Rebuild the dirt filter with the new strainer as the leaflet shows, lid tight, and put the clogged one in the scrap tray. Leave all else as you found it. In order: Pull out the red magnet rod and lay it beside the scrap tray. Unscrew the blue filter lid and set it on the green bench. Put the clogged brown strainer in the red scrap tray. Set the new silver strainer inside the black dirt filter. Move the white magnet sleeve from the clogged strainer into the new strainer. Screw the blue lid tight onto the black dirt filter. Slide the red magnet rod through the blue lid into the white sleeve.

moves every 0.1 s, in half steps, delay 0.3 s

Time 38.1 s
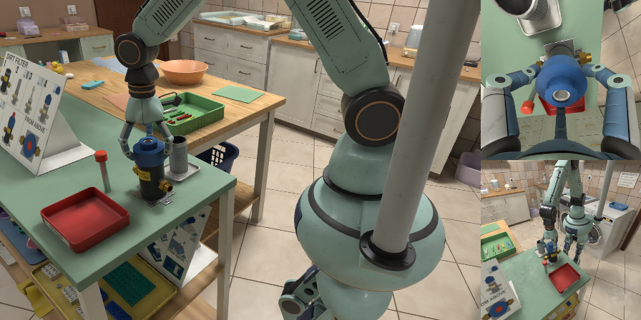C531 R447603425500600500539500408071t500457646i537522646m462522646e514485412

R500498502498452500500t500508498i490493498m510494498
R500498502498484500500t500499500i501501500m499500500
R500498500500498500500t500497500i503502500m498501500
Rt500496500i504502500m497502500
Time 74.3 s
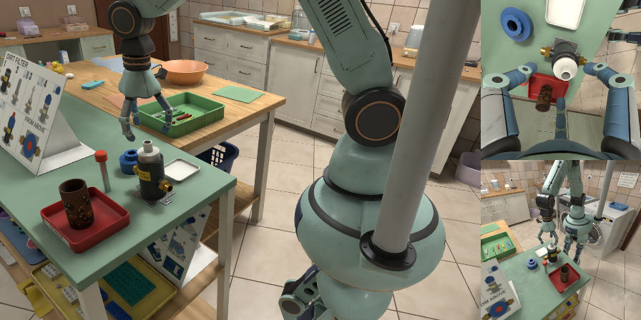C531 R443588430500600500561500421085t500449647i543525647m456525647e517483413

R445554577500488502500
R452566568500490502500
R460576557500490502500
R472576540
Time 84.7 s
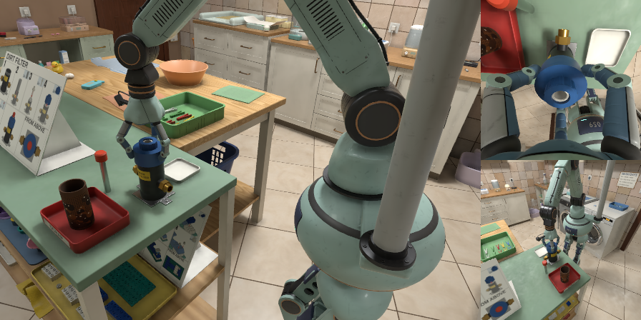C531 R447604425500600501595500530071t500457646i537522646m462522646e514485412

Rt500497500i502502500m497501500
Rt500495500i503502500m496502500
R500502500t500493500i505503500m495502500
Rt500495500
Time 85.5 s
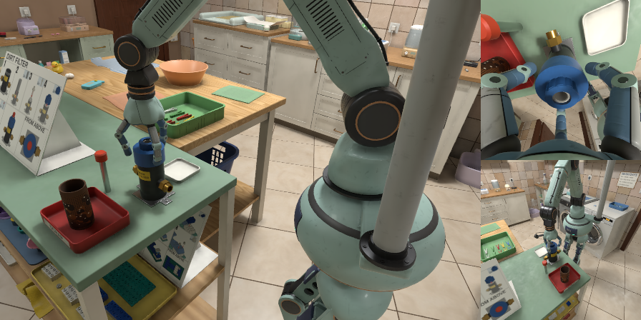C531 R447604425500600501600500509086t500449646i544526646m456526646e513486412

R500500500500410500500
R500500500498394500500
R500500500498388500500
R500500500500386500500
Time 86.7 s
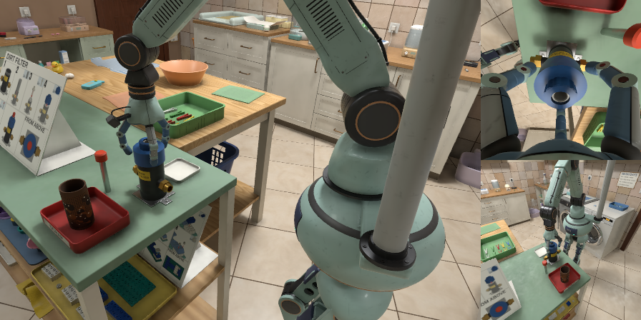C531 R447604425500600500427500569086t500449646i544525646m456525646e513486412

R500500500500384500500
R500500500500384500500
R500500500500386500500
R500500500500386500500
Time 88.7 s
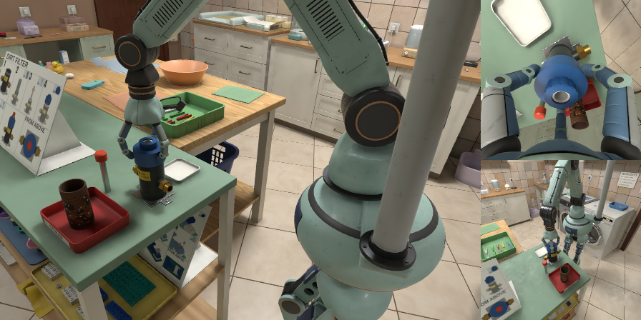C531 R447604425500600500490500400071t500456646i538522646m463522646e513486412

R500500498500564500500
R500500498500592500500
R500500498500610500500
R500500498500616500500
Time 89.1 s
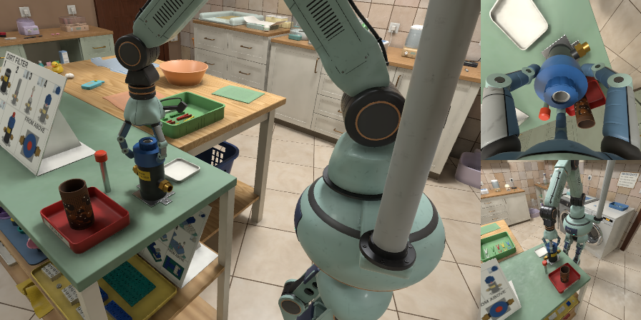C531 R447604425500600500467500406071t500456646i538521646m463522646e514485412

R498500498500616500500
R498500498498616500500
R498500498498616500500
R498500498500618500500
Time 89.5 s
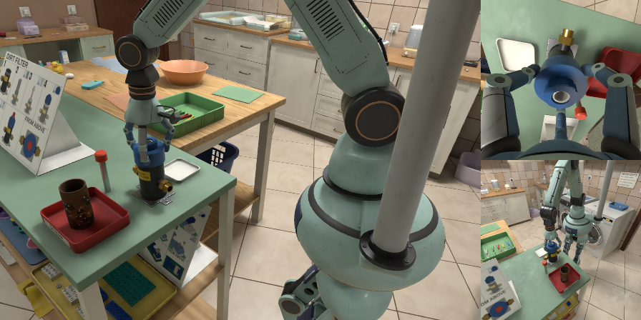C531 R447604425500600501407500462071t500456646i538521646m463522646e513486412

R498500498500618500500
R498500498500614500500
R498500500498616500500
R498500500498616500500
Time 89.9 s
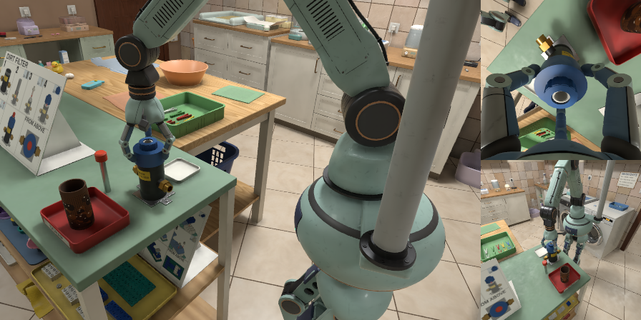C531 R447604425500600501412500547071t500456646i538521646m463522646e513486412

R498500498500618500500
R498500498500618500500m536477484
R498500500500616500500
R498500500500616500500
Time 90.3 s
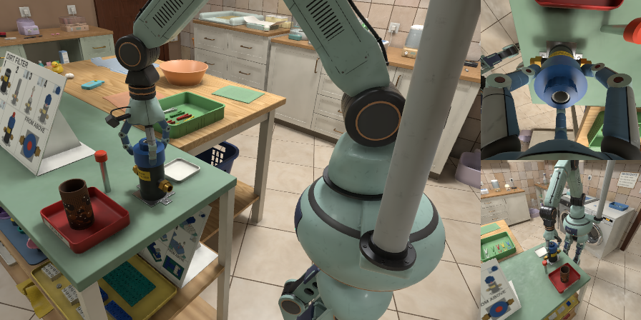C531 R447604425500600500479500598071t500457646i538521646m463522646e513486412

R498500500500614500500
R498500500500616500500
R498500500500612500500
R498500500500598500500
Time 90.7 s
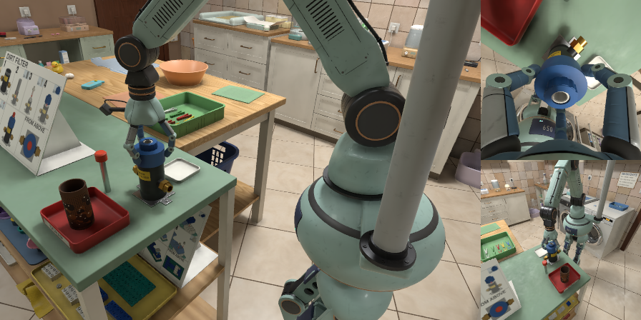C531 R447604425500600500562500579071t500457646i537522646m463522646e513486412

R500500500500582500500t500524494i471483490m528482490
R500500500500546500500t500508498i490494498m510493498
R498500500500516500500t500499500i501500500m499500500
Rt500497500i502501500m497501500
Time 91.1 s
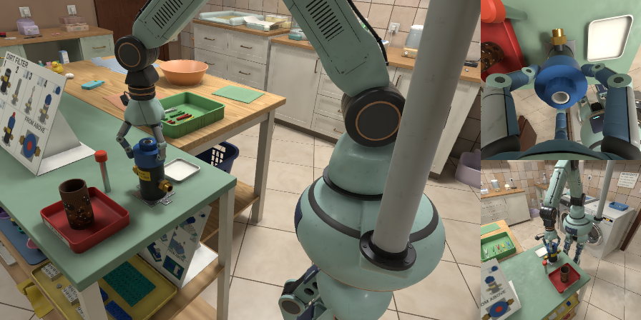C531 R447604425500600500599500516071t500457646i538522646m463522646e513486412

Rt500495500i504502500m496502500
R500500500t500494500i505503500m495502500
Rt500496500m496502500
Ri502501500m498501500
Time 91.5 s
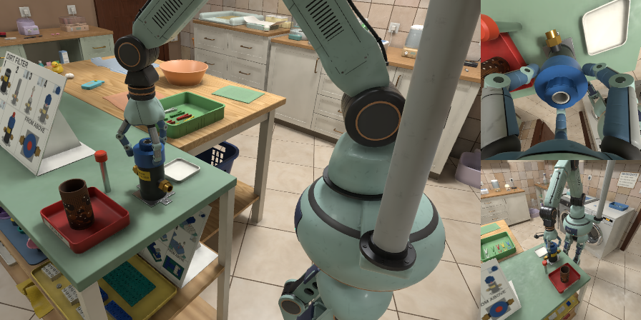C531 R447604425500600500600500509079t500452646i541524646m459524646e513486412

R500500500500494500500
R500500500500466500500
R500500500500434500500
R500500500500410500500
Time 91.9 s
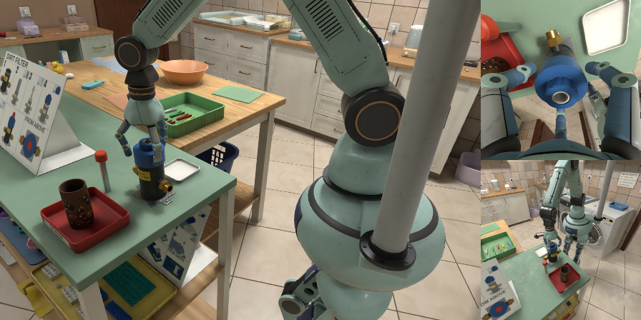C531 R447604425500600500599500511085t500449646i544525646m456525646e513486412

R500500500500394502500
R500500500500386502500
R500500500500386500500
R500500500500386500500
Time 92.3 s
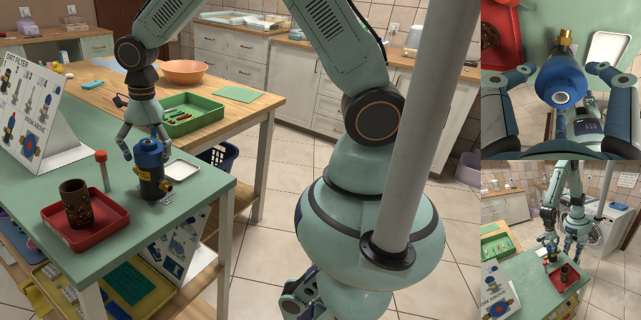C531 R447604425500600500573500568085t500449646i544525646m456525646e513486412

R500500500500386500500
R500500500500384500500
R500500500500386500500
R500500500500386500500
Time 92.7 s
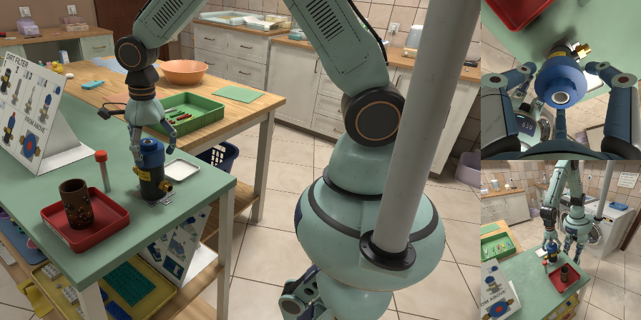C531 R447604425500600500495500600085t500449646i544525646m456525646e513486412

R500500500500384500500
R500500500500384500500
R500500500500384500500
R500500500500386500500
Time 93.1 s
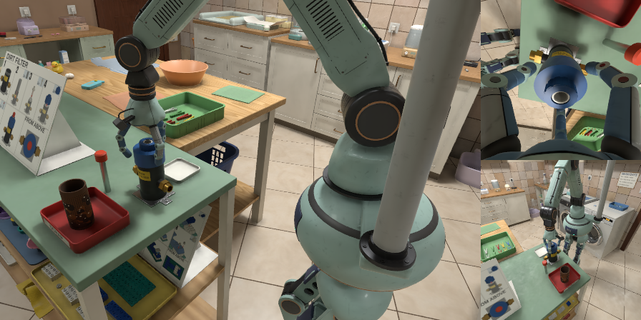C531 R447604425500600500420499561085t500449646i544525646m456525646e513486412

R500500500500386500500
R500500500500384500500
R500500500500386500500
R500500500500386500500
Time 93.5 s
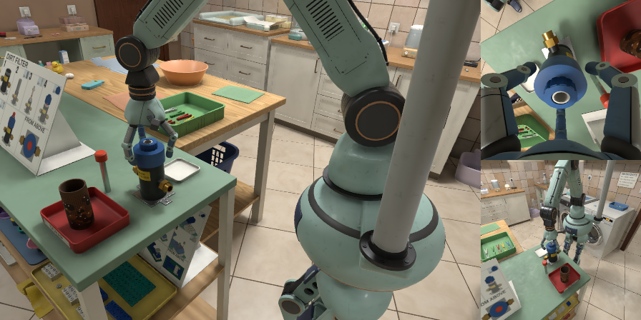C531 R447604425500600500406500467085t500449646i544525646m456525646e513486412

R500500500500388500500
R500500500500398500500
R500500500500420500500t500506500i495497500m505497500
R500500500500452500500t500512500i489494500m511494500
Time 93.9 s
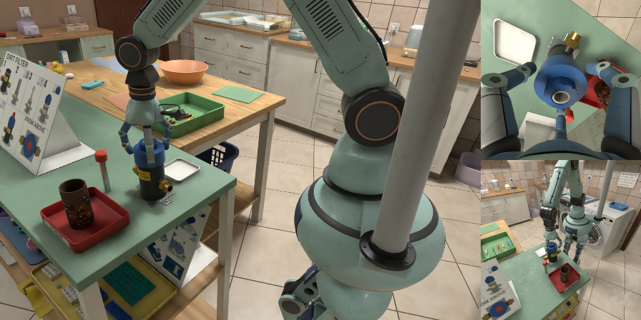C531 R447604425500600500454500411085t500449646i544525646m456525646e513486412

Rt500512500
Rt500501500i499500500m501500500
Rt500511498i486491497m515492497
Rt500523494i471483490m529483490
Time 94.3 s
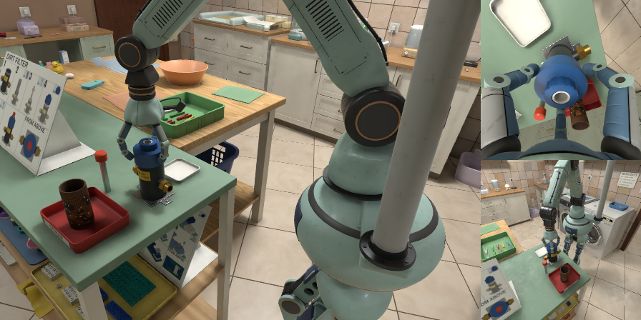C531 R447604425500600500491500400074t500455647i539523647m461522647e513486412

Rt500532489i462477482m538478482
Ri463478483
Rm537479483
hold
Rt500530490
R500498500500506500500
R500498500500532500500
R500498500500564500500
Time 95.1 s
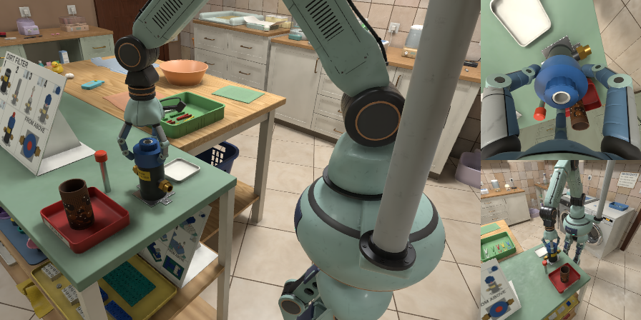C531 R447605425500600500490500400071t500457646i538522646m463522646e513486412

R500498500500592500500
R500498498500608500500
R500500498500616500500
R500500498500616500500
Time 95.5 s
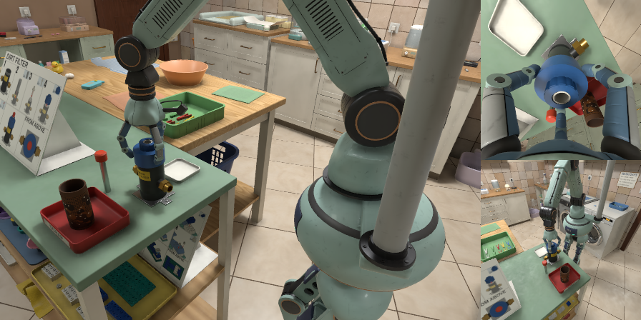C531 R447605425500600500440500420071t500457646i538522646m463522646e513486412

R500498498500614500500
R500498498500614500500
R498500498500616500500
R498498498500616500500
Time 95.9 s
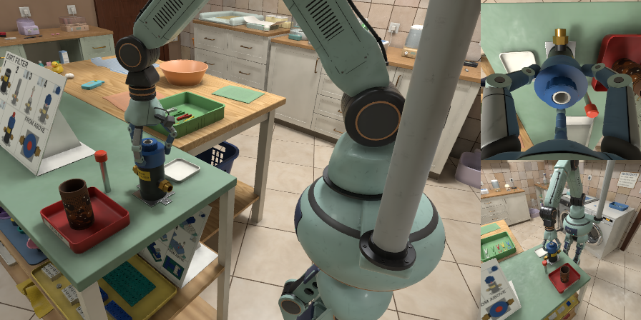C531 R447605425500600500401500483071t500457646i538522646m463522646e513486412

R498498498500616500500
R498500498500614500500
R498498498500614500500
R498498498500614500500
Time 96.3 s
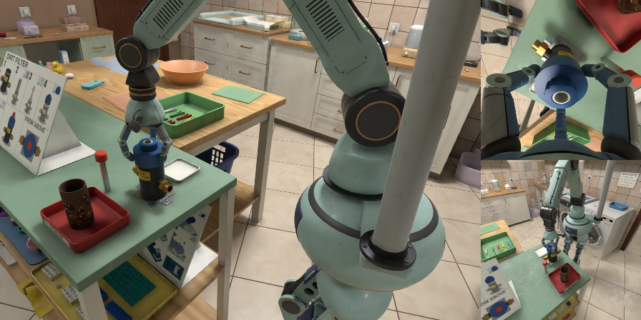C531 R447605425500600501432499573071t500457646i537522646m463522646e513486412

R498498498500614500500
R498498498498614500500
R496498498498616500500m536477483
R496498500500614500500
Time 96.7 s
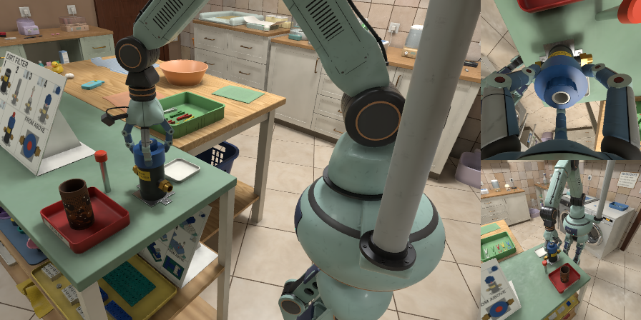C531 R448605425500600501501499600071t500457646i538522646m463522646e513486412

R498498500500614500500
R498498500500612500500
R498498500500600500500
R498498500500582500500t500523494i472482490m529483490
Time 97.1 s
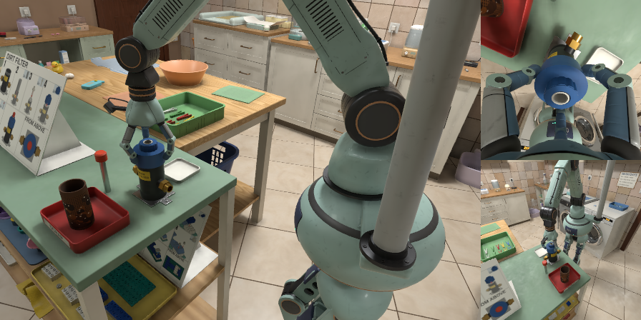C531 R447605425500600500577500563071t500457646i537522646m462521646e513486412

R498498500500546500500t500508499i490493498m510494498
Rt500499500i501500500m499500500
Rt500497500i502501500m497501500
Rt500495500i504502500m496501500
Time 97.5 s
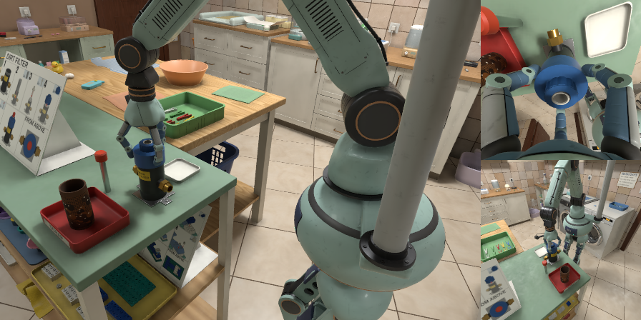C531 R447605425500600501600500510072t500457646i538522646m462522646e513486412

Rt500494500i505502500m495502500
hold
Rt500498500i502501500m498502500
R500500500500496500500m500501500
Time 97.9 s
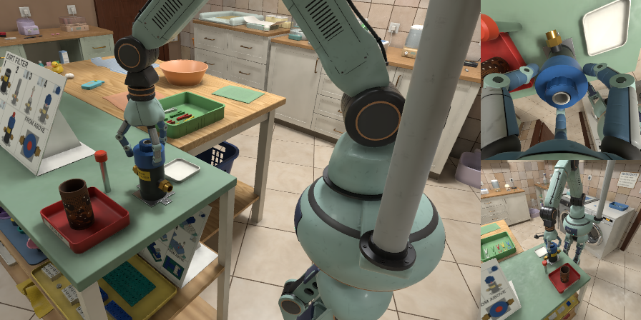C531 R447605425500600501600500509081t500452646i542525646m458524647e513486412

R500500500500468500500
R500500500500434500500
R500500500500408500500
R500500500498392500500
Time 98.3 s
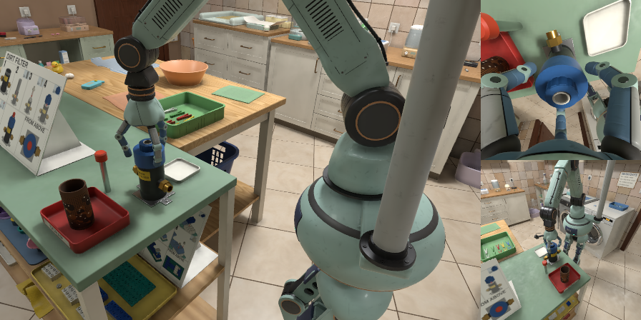C531 R447605425500600501598500519085t500450646i544525646m456525647e513486412

R500500500498388500500
R500500500500384500500
R500500500500384502500
R500500500500386500500
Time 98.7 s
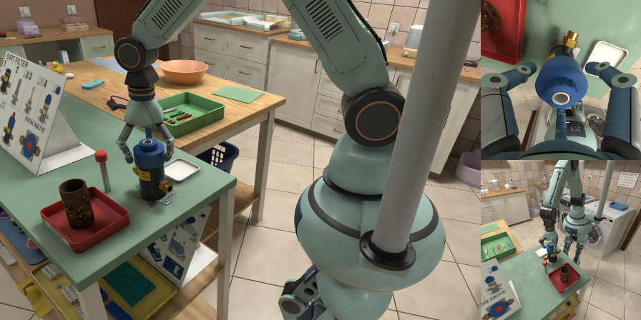C531 R447605425500600500557500582085t500450646i544525646m456526647e513486412

R500500500500384500500
R500500500500384500500
R500500500500386500500
R500500500500386500500
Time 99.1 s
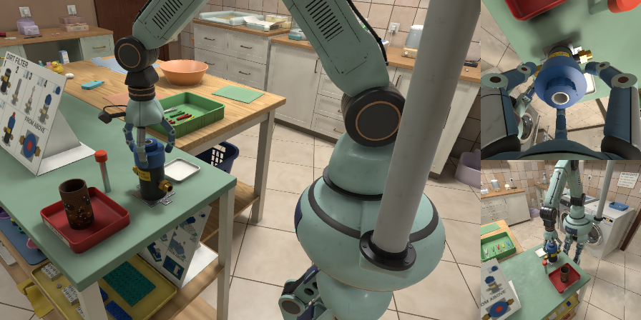C531 R447605425500600500473500596085t500450646i544525646m456526647e513486412

R500500500500386500500
R500500500500384500500
R500500500500386500500
R500500500500386500500
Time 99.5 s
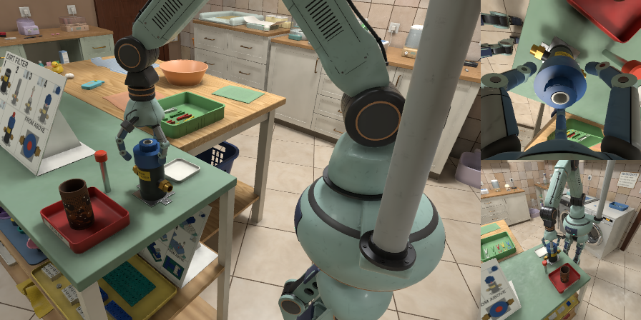C531 R447605425500600501409500541085t500450646i544525646m456526647e513486412

R500500500500384500500
R500500500500386500500
R500500500500386500500
R500500500500386500500
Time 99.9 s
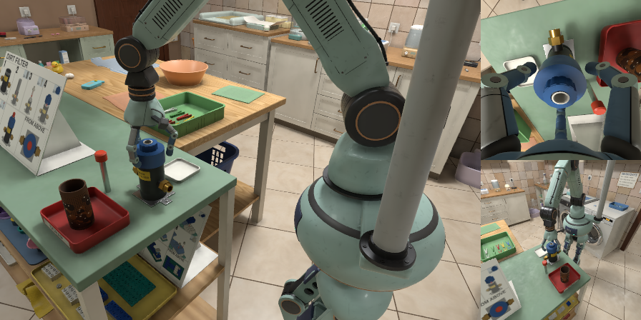C531 R447605425500600500415500448085t500450646i544525646m456526647e513486412

R500500500500400500500
R500500500500418500500t500506500i495497500m505497500
R500500500500454500500t500512500i490494500m510494500
R500500500500484500500t500512500i490494500m510494500
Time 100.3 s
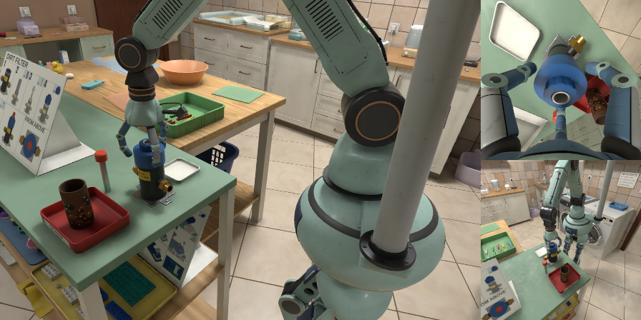C531 R447605425500600500477500403085t500450646i544525646m456525647e513486412

Rt500501500i497498500m503498500
Rt500511498i486491497m513492497
Rt500524494i471482490m528484490
Rt500533489i461477482m538478482
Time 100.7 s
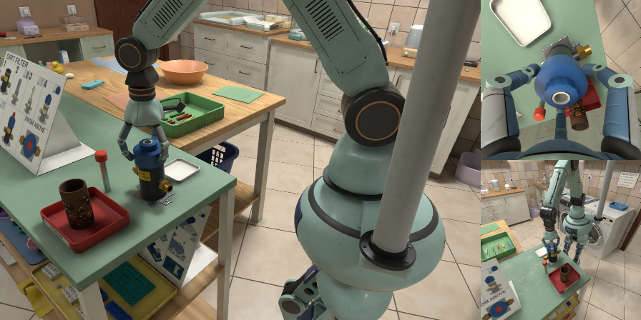C531 R447605425500600500491500400072t500456647i538523647m463522646e513486412

Ri462477483m536479483
Ri463477483
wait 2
R500500500500534500500
R500500500500570500500
R500500500500592500500
R500500500500606500500
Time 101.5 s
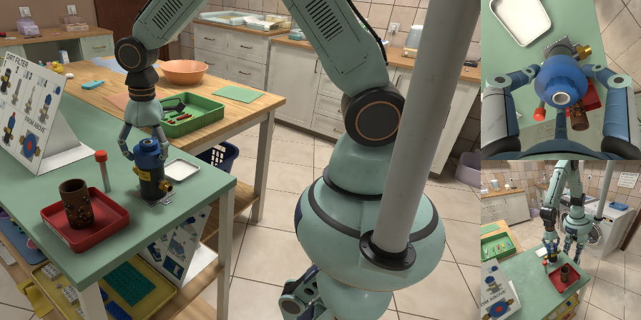C531 R447605425500600500480500402071t500457646i538522646m464522646e513486412

R500500500500614500500
R500500500500616500500
R502500500500616500500
R502500498500616500500
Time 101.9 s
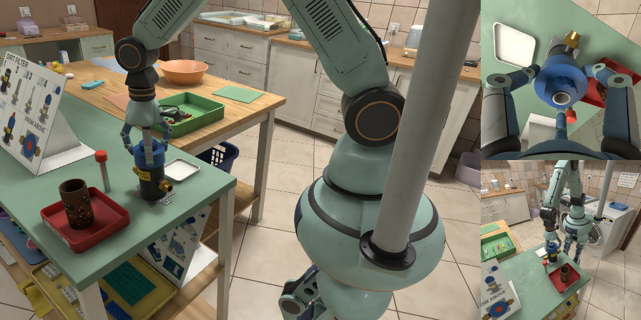C531 R447605425500600500418500443071t500457646i538522646m464522646e513486412

R502500498500616500500
R500500498500616500500
R500500498500616500500i464476483m535477484
R500500498500614500500
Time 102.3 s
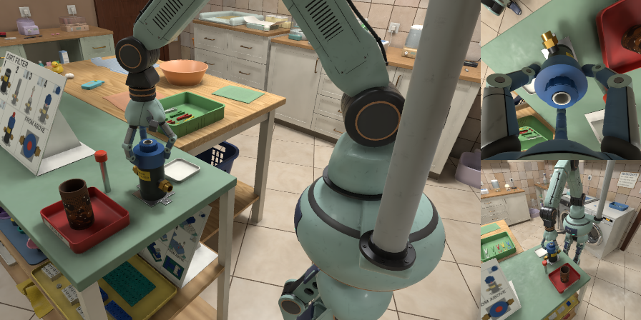C531 R447605425500600500404500527071t500457646i538523646m464522646e513486412

R500500498500614500500
R500500498500614498500
R500500498500616498500
R500500498500614500500
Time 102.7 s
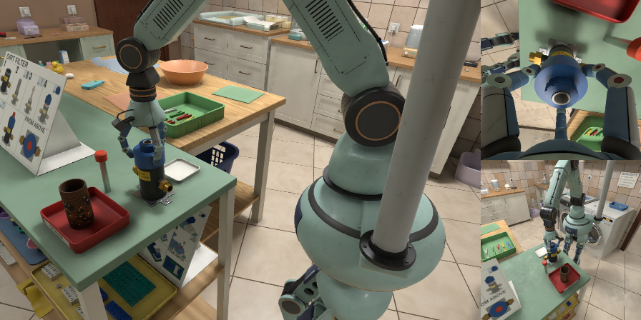C531 R448605425500600500468499595071t500457646i538523646m464522646e513486412

R500500496500600500500
R500500498500584500500
R500498498500570500500
R500498498500556500500
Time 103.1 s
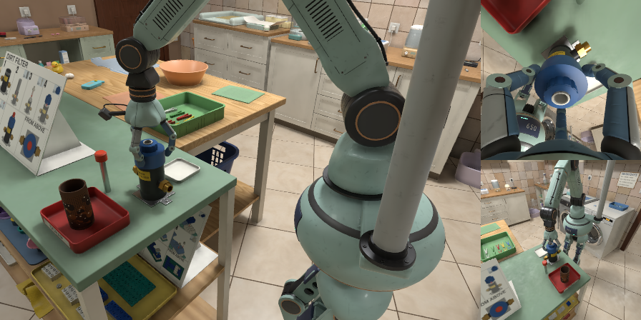C531 R448605425500600500538500592071t500457646i538523646m464522646e513486412

R498500498500544500500
R498500498500536500500
R498498498498526500500
R498498498498522500500m533475484
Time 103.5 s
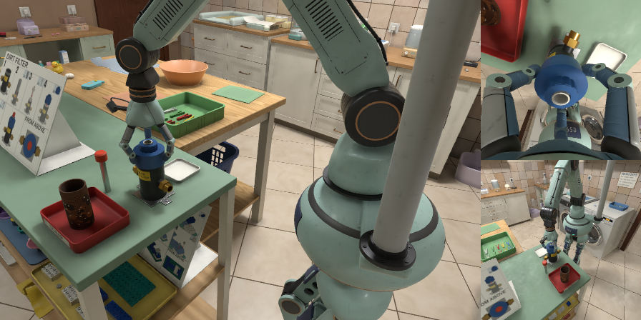C531 R448606425500600501575500566071t500457646i538522646m464523646e513486412

R498498498500520500500
R498498498500518500500
R498498498500514500500
R498498498500510500500
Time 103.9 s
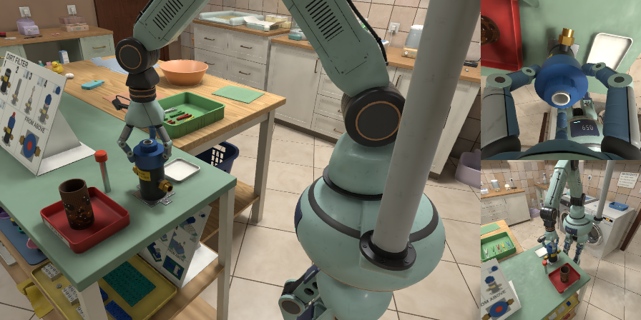C531 R448605425500600500585500552071t500457646i539521646m465523646e513486412

R498498498500508500500
R498498498498506500500i462478483m532474484
R498498498498506500500
R498498500500508500500
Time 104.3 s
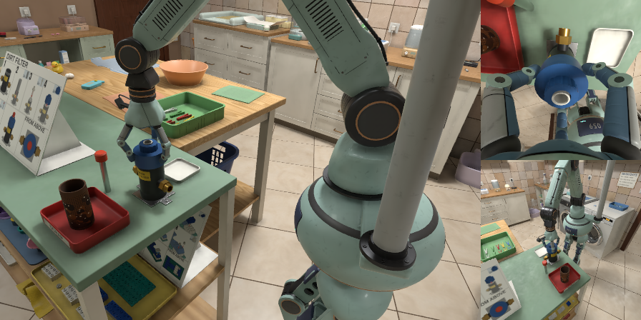C531 R448606425500600501589499546071t500457646i539521646m465523646e513486412

R498498498500508500500
R498498498500508500500i461478483m531473484
R498498498500508500500
R498498498500508500500
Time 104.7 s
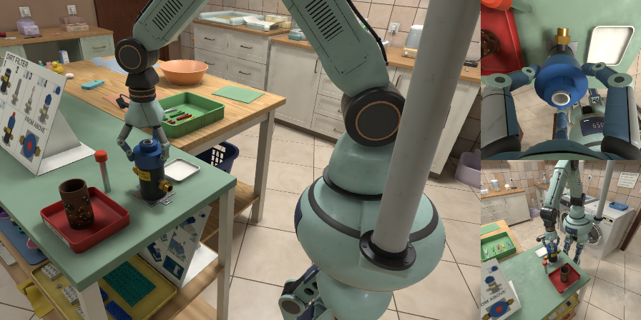C531 R448606425500600500591500542071t500457646i539521646m465523646e513486412

R498498500498508500500
R498498500498508500500i460481483m529471484
R500500500502498500500
hold
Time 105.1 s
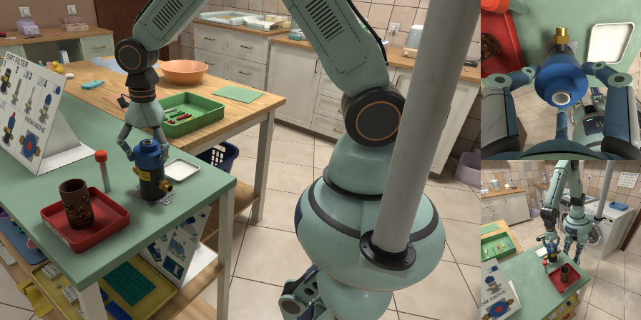C531 R448606425500600500592500538071t500457646i540520646m466524646e513486412

Ri459481482m529471484
hold
hold
Rt500516497i478489495m517486495
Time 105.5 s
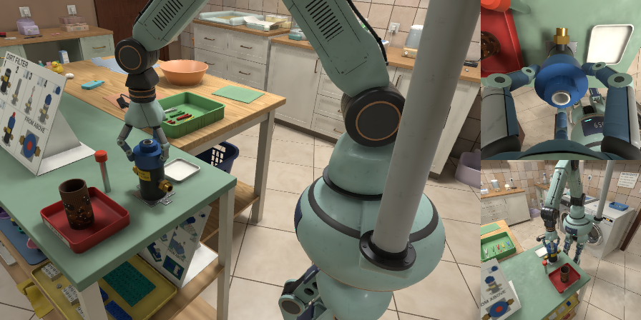C531 R448606425500600501591499541071t500457646i540521646m465523646e513486412

Rt500501500i500500501m501500500
Rt500498500i502501500m498501500
Rt500496500i503502500m496501500
Rt500493500i505504500m491503500
Rt500493500i505505500m491503500
Rt500496500i502503500m494502500
Rt500499500m497500500
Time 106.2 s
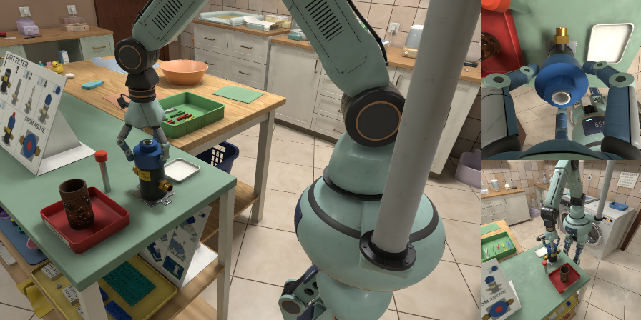C531 R448605425500600501592499539078t500453646i543522647m462525646e513486412

Ri499500500m499499500
hold
hold
hold
hold
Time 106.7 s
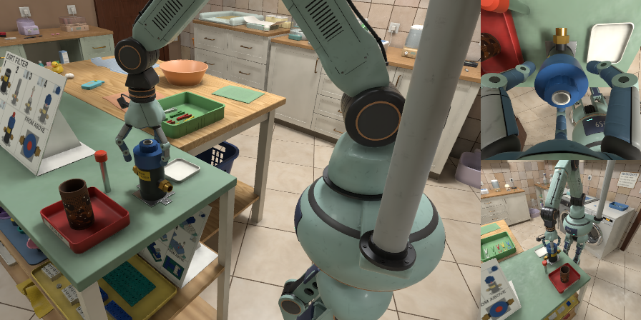C531 R448606425500600501592499539089t500448646i546526647m455526647e513486412

R500502500
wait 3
R500484500
R500466500
R500444500
R498432498t500506500i495498500m505497500
